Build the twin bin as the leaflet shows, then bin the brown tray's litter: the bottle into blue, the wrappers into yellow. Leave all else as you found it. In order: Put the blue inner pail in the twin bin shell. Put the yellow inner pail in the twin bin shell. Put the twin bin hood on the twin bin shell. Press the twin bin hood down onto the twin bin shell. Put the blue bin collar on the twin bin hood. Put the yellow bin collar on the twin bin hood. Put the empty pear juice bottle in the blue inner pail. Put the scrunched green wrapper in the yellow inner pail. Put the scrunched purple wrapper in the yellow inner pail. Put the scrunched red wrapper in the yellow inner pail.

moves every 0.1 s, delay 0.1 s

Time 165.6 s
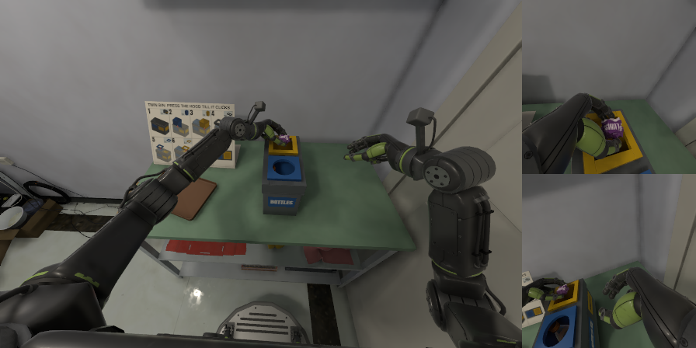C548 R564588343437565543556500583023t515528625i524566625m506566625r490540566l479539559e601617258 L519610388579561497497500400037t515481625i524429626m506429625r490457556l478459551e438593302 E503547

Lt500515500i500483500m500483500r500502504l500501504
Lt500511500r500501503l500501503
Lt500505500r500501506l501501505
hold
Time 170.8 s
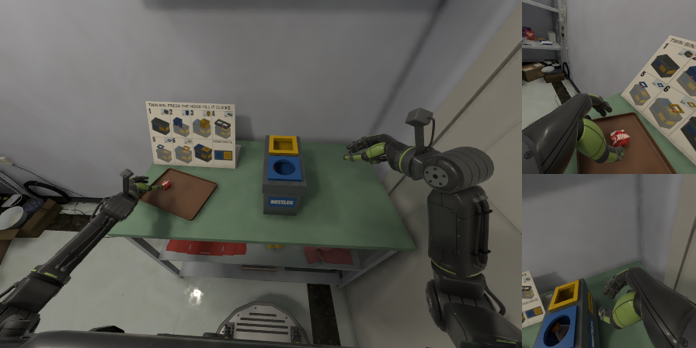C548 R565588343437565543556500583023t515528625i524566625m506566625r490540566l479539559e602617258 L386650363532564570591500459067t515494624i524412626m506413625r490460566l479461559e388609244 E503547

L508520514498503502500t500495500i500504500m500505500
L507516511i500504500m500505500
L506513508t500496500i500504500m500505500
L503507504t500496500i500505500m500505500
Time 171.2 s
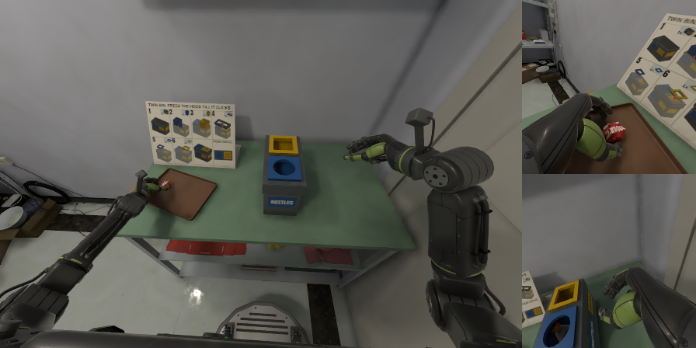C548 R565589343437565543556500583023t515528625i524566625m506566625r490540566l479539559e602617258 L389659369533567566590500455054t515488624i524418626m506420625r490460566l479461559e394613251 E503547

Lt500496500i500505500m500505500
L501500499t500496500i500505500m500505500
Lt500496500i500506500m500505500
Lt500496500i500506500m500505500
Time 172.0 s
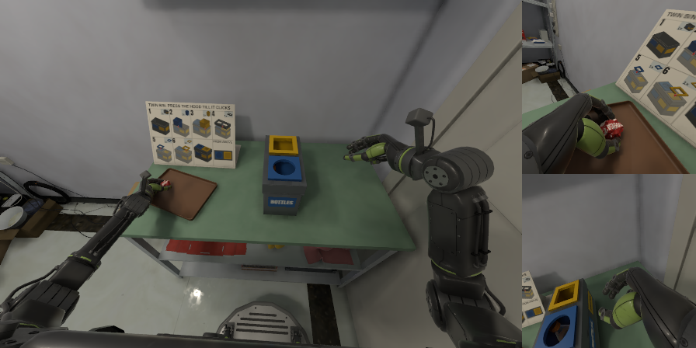C548 R565588343437565543556500583023t515528625i524566625m506566625r490540566l479539559e602617258 L390661370532567567590501456034t515479624i524431626m507429625r490460566l479461559e396614253 E503547

Lt500498499i500502499m499502499
Lt500492499i499503499m499504499r500500499l500500499
Lt501486497i499504498m499506498r500500497l500500497
Lt501485497i499506498m500506498l501500497
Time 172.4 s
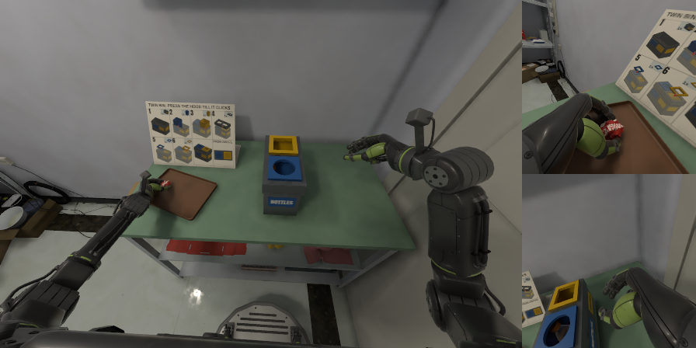C548 R565588343437565543556500583023t515528625i524566625m506566625r490540566l479539559e602617258 L390661370533567567590501456033t515479624i524434626m507430625r490460566l479461559e396614253 E503547

Li499507498m500507498r500500497
Lr500500497l501499498
L500497499l500500498
L500483499r500500497l500500498
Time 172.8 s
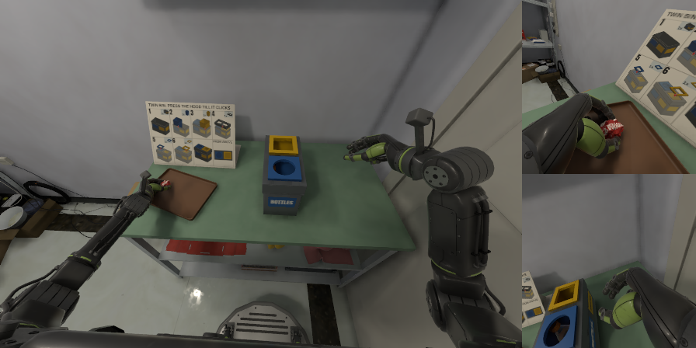C548 R565588343437565543556500583023t515528625i524566625m506566625r490540566l479539559e602617258 L390661370533567567590501456030t516477624i524433625m507431625r490460562l479460556e396614253 E503547

L500468499t500489498i499506499m499506499r500500497l500500498e484485499
L499463499t500490498m500505499l500499498
L500468499t500489498r500499497l500499498
L501480499t500490498l500499498
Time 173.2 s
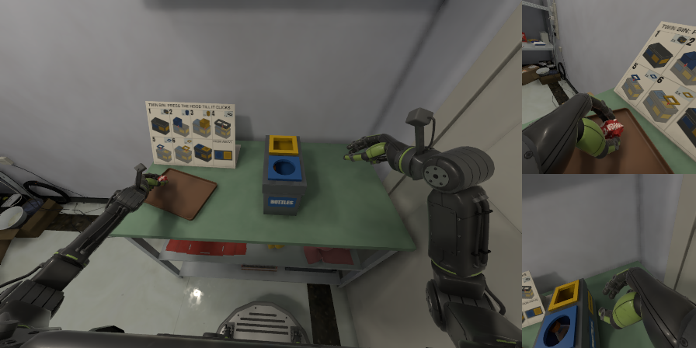C548 R565588343437565543556500583023t515528625i524566625m506566625r490540566l479539559e602617258 L390651370532567567590501456031t515478624i524434626m506431625r490460559l479460553e391609252 E503547

Li500505499
Lr499499499l500499499
hold
L502497500
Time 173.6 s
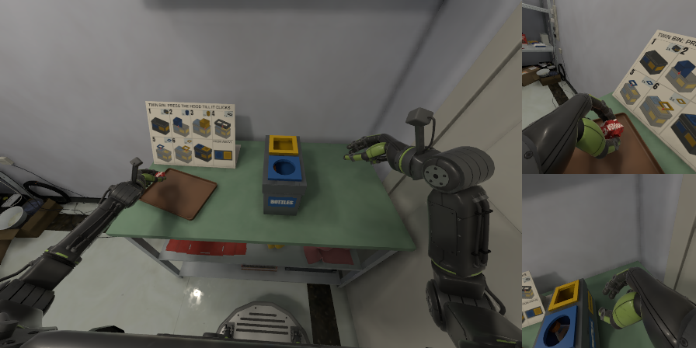C548 R565588343437565543556500583023t515528625i524566625m506566625r490540566l479539559e602617258 L390646370533567567590500456031t515478624i524434626m507431625r490459557l478459551e389607252 E503547

L514489501500504500500r500498499
L528480503500508500500
L537473504500510500500
L543470504500511499500
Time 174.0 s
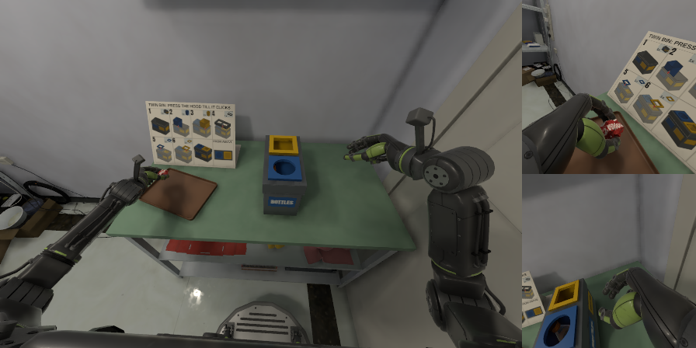C548 R565588343437565543556500583023t515528625i524566625m506566625r490540566l479539559e602617258 L396642371536567565587500451031t515478624i524434626m507431625r490457556l478458551e388606253 E503547

L544469505501511499500e499491513
L544470505501512499500t501488498i499506498m499506498
L545469505500512499500t501490498i499505498m499505498
L545470505500512499500
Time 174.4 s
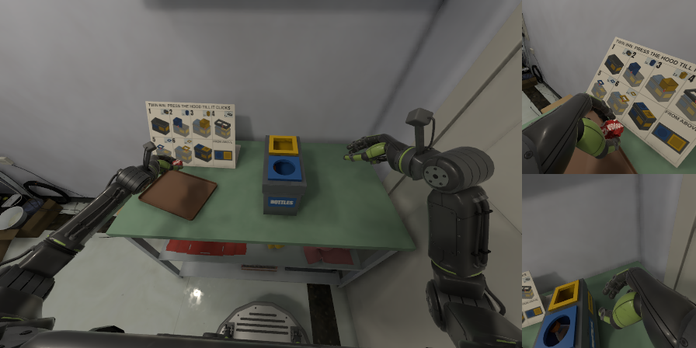C548 R565588343437565543556500583023t515528625i524566625m506566625r490540566l479539559e602617258 L415630374547566558578500437031t515478624i524434626m507431625r490457556l478458551e388603258 E503547

L544469505501512499500i499504499
L544469505501512500500m500504499
L545469505500512500500
L546471505500512499500e513493526
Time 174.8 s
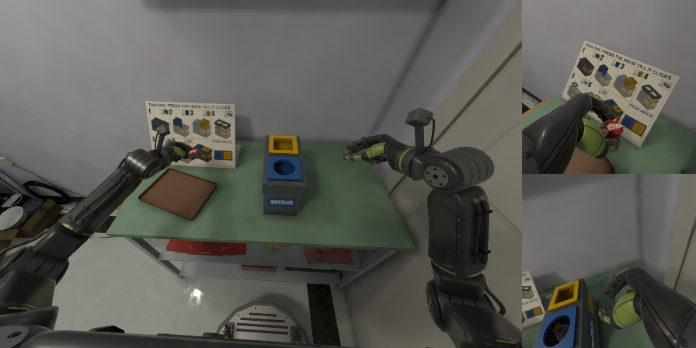C548 R565589343437565543556500583023t515528625i524566625m506566625r490540566l479539559e602617258 L435618377557565549566499425031t515478624i524434625m506431625r490457556l478458551e391601266 E503547

L547475505501512499500
L548479505501513499500
L550484506501513499500
L551489506501513499500
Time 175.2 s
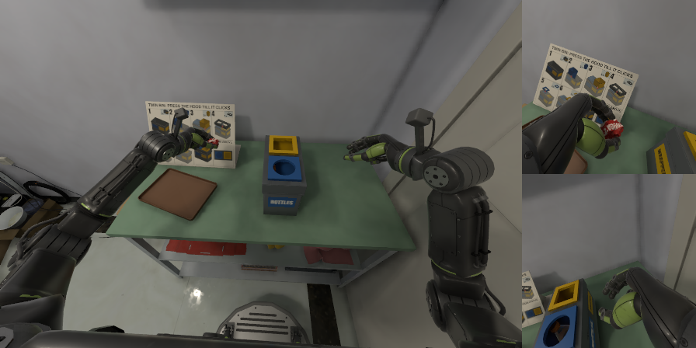C548 R565589343437565543556500583023t515528625i524566625m506566625r490540566l479539559e602617258 L455607379566564538551499414031t515478624i524434625m506431625r490457556l478458551e398599277 E503547

L553494506501514499500
L553497506501514499500
L552498506500513500500e529494523
L552498506500513499500t501488498i499506499m500506498
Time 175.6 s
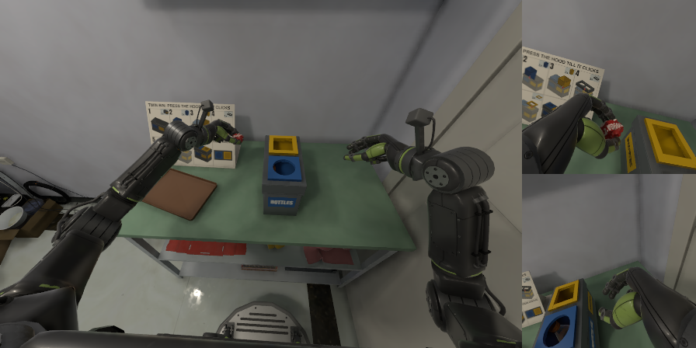C548 R565589343437565543556500583023t515528625i524566625m506566625r490540566l479539559e602617258 L478605383574563524532499405031t515478624i524434625m506431625r490457556l478458551e410599288 E503547

L552498506501513499500t501487497i499507498
L552498506501514499500
L552498506501514499500
L550500506501512499500m500506498
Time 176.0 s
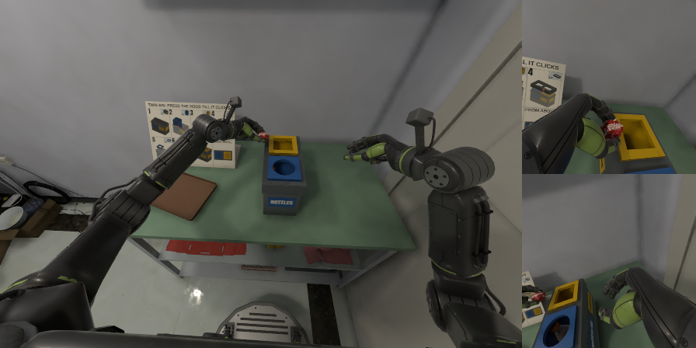C548 R564588343437565543556500583023t515528625i524566625m506566625r490540566l479539559e602617258 L501605386578562508512499401030t515478624i524434625m506431625r490457556l478458551e424596297 E503547

L537508504501509500500
L522515502500506500500
L509512501
Lt500490498i499505499m500504499
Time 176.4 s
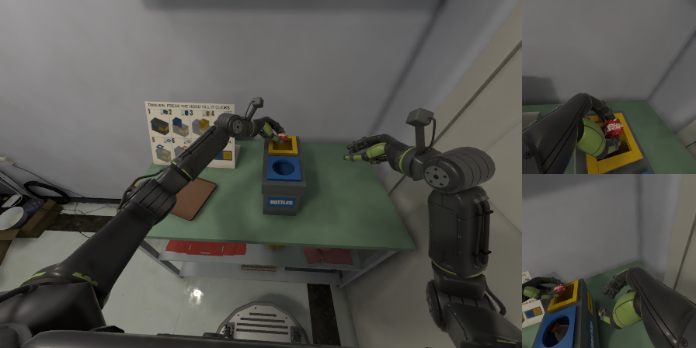C548 R564589343437565543556500583023t515528625i524566625m506566625r490540566l479539559e601617258 L518608388579562497497499400030t515478624i524434625m506431625r490457556l478458551e438593302 E503547

hold
hold
hold
hold
L498499498
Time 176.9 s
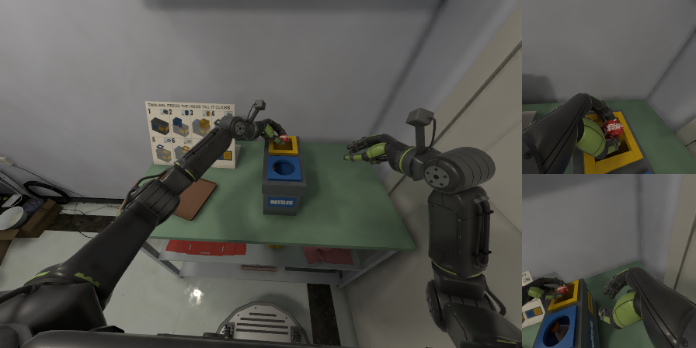C548 R564588343437565543556500583023t515528625i524566625m506566625r490540566l479539559e601617258 L519610388579562497497499400031t515478624i524434625m506431625r490457556l478458551e439593302 E503547

hold
hold
L498499499
hold
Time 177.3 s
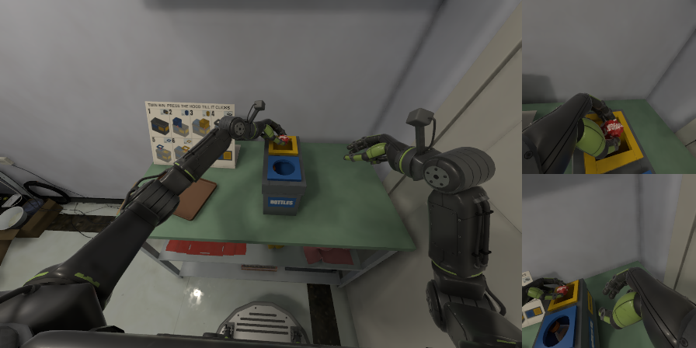C548 R564588343437565543556500583023t515528625i524566625m506566625r490540566l479539559e601617258 L518610388579562497497499400031t515478624i524434625m506431625r490457556l478458551e439594302 E503547

L499499499
Rt500488500i500512500m500512500 Lt500495499i500502499m500502499
Rt500476500i500524500m500524500 Lt501500500i500501500m500501500
Rt500471500i500528500m500528500 Lt500502500i500498500m500498500
Rm500520500 Lt500504500i500496500m500496500
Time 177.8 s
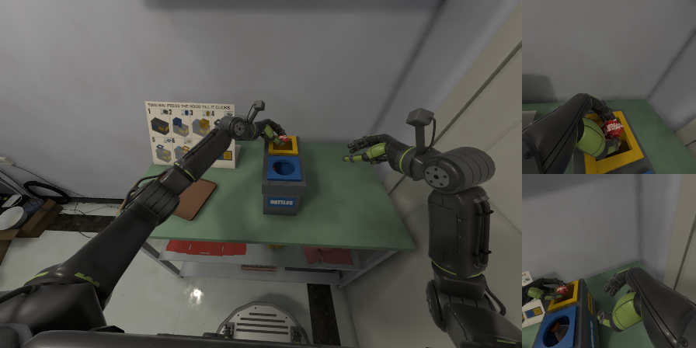C548 R564588343437565543556500583045t515517625i524577626m506577625r490540566l479539559e601617258 L518610388579562497497499400032t515479624i524433625m506430625r490457556l478458551e439594302 E503547

Lt500510500i500486500m500489500r500501502l500501501
Rm500503500 Lt500521500i500476500m500479500r500504504l501503503
Lt500520500i500475500m500478500r500501505l500501504
Lr500501503l500501503
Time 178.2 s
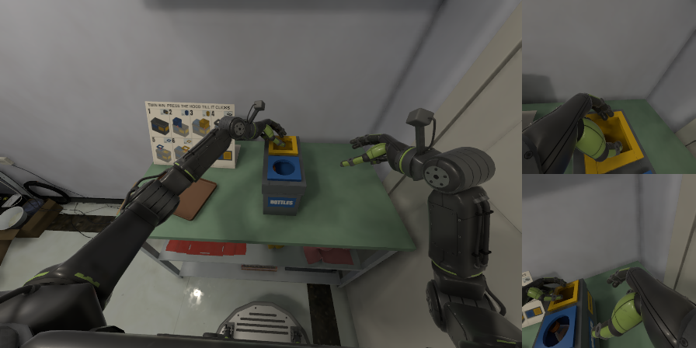C548 R564588343437565543556500583085t515497625i524596625m506597625r490540566l479539559e601617258 L518610388579562497497499400056t515490625i524419626m506419626r490458558l478460552e439594302 E503547

Lr500499504l500499504
Lr500500504l501501504
Ll501501504
Lr500500502
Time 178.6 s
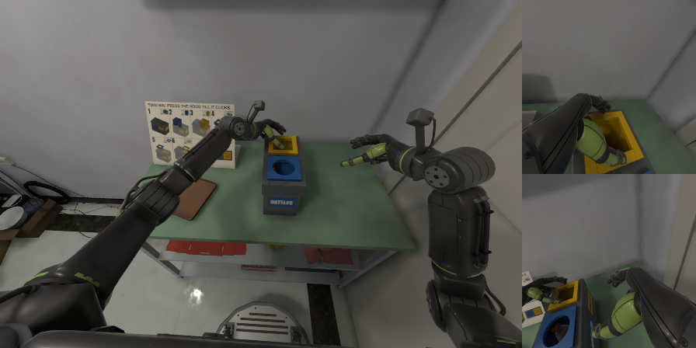C548 R564588343437565543556500583085t515497625i524596625m506597625r490540566l479539559e601617258 L518610388579562497497499400085t515503624i524403625m507404625r490459563l478460557e439594302 E503547

hold
Lr500501501
Lr500501501
hold
L496490497
L491476495501499500500
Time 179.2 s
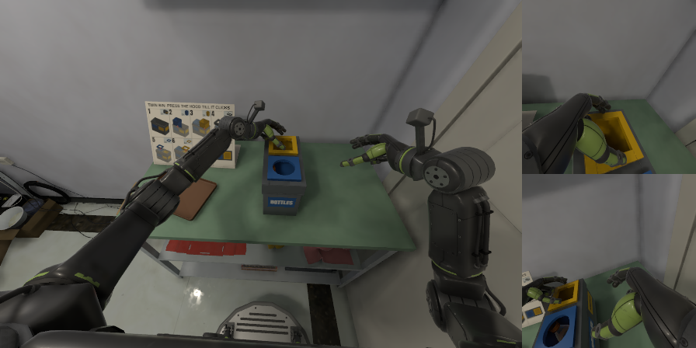C548 R564588343437565543556500583085t515497625i524596625m506597625r490540566l479539559e601617258 L518610388579562497497499400085t515503624i524403625m507404625r490460566l479461559e439594302 E503547

L479470489501496500500
L464478480500492500500e460502490
L454487473500490500500
L451490471500490500500
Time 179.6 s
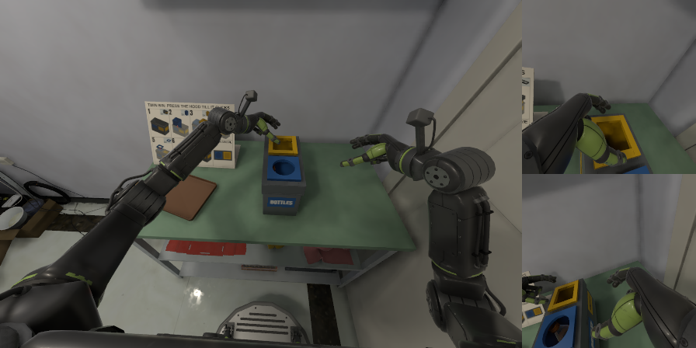C548 R564589342437564543556500583085t515497625i524596625m506597625r490540566l479539559e601617257 L510600384578562503503500400085t515503624i524403625m507404625r490460566l479461559e428593300 E503547

L452491471499490500500
L452491471499489501500
L452491471499489501500
L452491471500490500500
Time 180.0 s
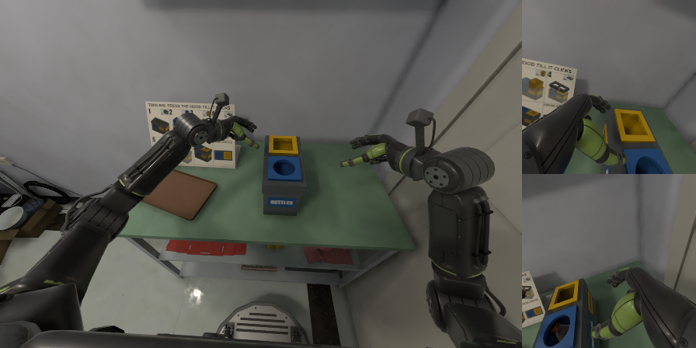C548 R565589343437565543556500583085t515497625i524596625m506597625r490540566l479539559e602618258 L490596372576563515520500402085t515503624i524403625m506404625r490460566l479461559e409597289 E503547

L452491470500490500500e461494469
L452492470499490501500e461489467
L452492471499489501500e463486465
L452491471500489500500
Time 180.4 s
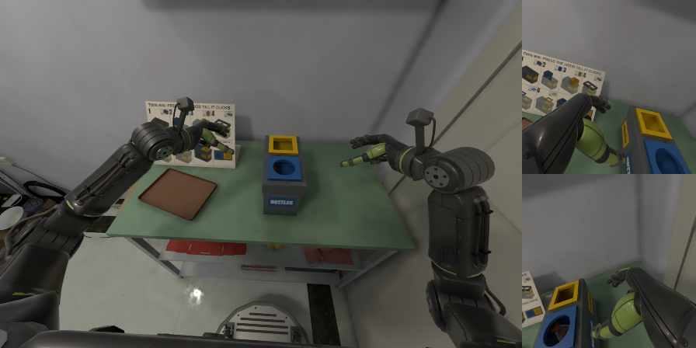C548 R565588343437565543556500583085t515497625i524596625m506597625r490540566l479539559e602617258 L470592359572563527535500406085t515503624i524403625m506404625r490460566l479461559e393594275 E503547

L457492474500491500500
L465493479499493501500
L477495486499495501500
L491498493
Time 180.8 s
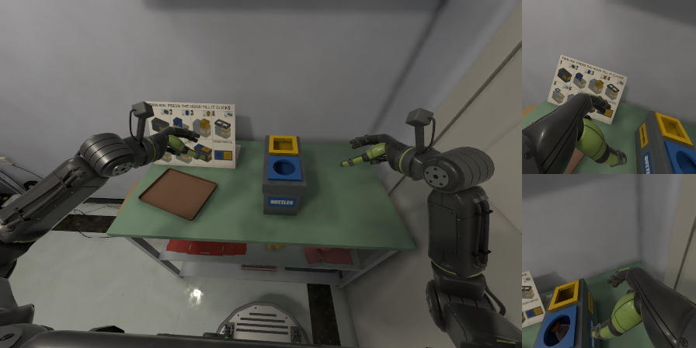C548 R565588343437565543556500583085t515497625i524596625m506597625r490540566l479539559e602617258 L452589349567564537548500412085t515503624i524403625m506404625r490460566l479461559e380586260 E503547

L499499498
L500499500500500500500
hold
hold
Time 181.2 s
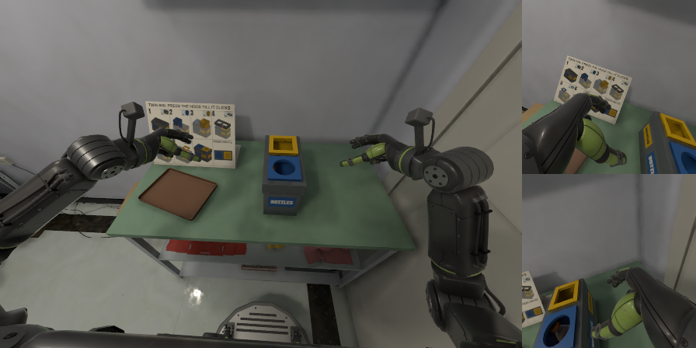C548 R565589343437565543556500583085t515497625i524596625m506597625r490540566l479539559e602617258 L449589347567564538550500413085t515503624i524403625m506404625r490460566l479461559e378584257 E503547

hold
hold
L501499499
hold
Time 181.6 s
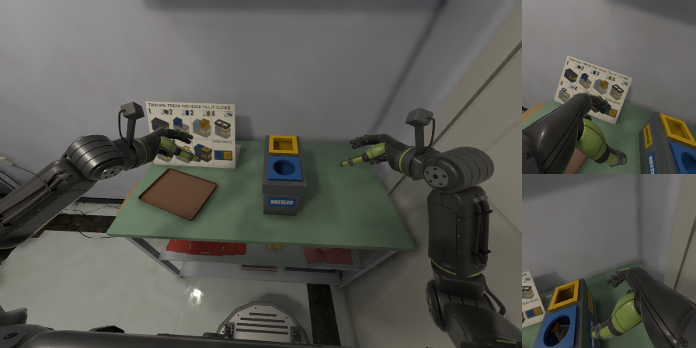C548 R565588343437565543556500583085t515497625i524596625m506597625r490540566l479539559e602617258 L449589347566564538550500413085t515503624i524403625m506404625r490460566l479461559e378584257 E503547

hold
hold
hold
hold
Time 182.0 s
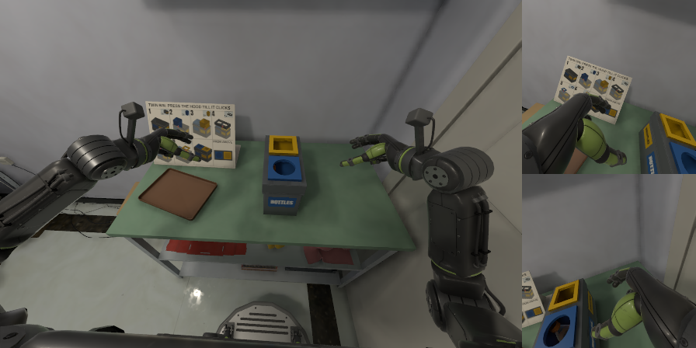C548 R565589343437565543556500583085t515497625i524596625m506597625r490540566l479539559e602617258 L449589347566564538550500413085t515503624i524403625m506404625r490460566l479461559e378584257 E503547

done
